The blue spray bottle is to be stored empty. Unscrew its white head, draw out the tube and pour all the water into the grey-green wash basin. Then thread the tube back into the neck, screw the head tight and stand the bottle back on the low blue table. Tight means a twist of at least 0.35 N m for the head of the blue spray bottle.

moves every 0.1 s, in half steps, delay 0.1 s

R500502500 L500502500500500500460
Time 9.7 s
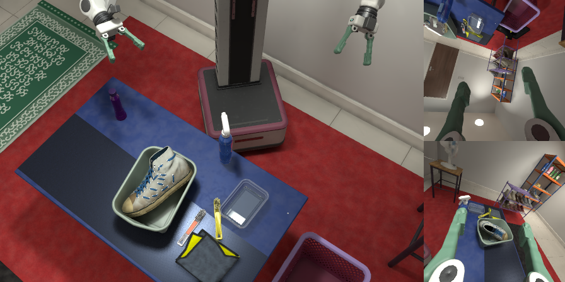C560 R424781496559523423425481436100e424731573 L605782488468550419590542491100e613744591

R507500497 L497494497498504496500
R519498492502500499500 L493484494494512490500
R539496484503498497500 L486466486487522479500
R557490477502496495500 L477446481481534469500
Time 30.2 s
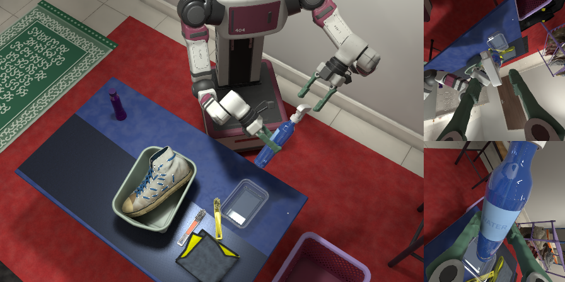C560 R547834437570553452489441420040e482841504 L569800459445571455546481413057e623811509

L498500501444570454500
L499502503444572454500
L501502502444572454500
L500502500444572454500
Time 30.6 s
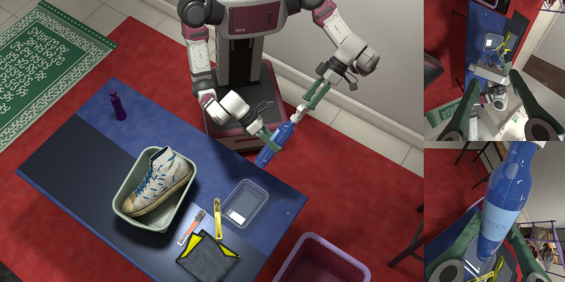C560 R547834437570553452489441420040e482841504 L569800459445571455484438423057e623811509

L500502500445572455500
L500502500444572454500
L500502500444572454500
L498500501444572454500
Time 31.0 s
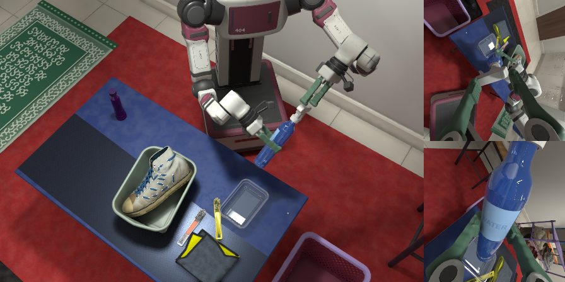C560 R547834437570553452489441420040e482841504 L569800459445571455431431477057e623811509

L500500500444572454500
L500502500444570454500
L497506499448566458496
L481528484468542474500
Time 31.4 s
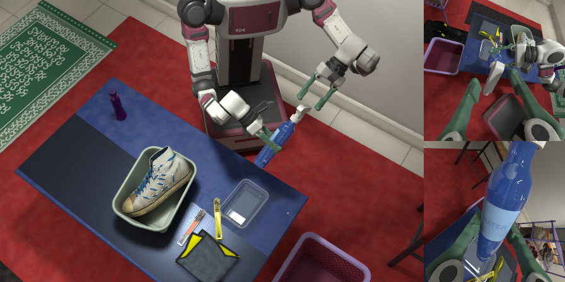C560 R547834437570553452489441420040e482841504 L569801459445570455417463542057e622811509

L465546471
L472536479
hold
hold
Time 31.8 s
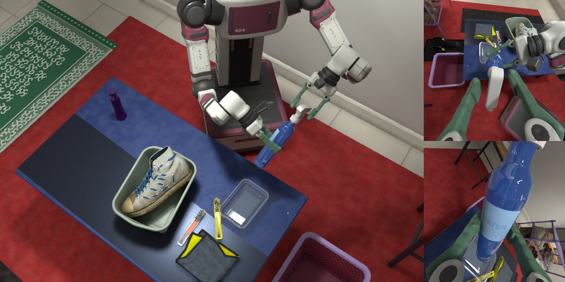C560 R547834437570553452489441420040e482841504 L564807455445570455419468549053e615817508

L501500502500500500460
L500502500500500500460
L500502500500500500460
L501502502500500500460
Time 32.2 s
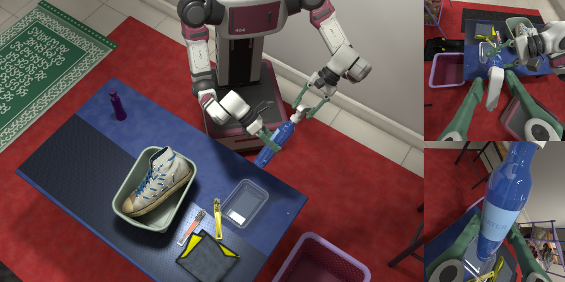C560 R547834437570553452489441420040e482841504 L564807455445570455419468549032e615817508

hold
hold
hold
hold
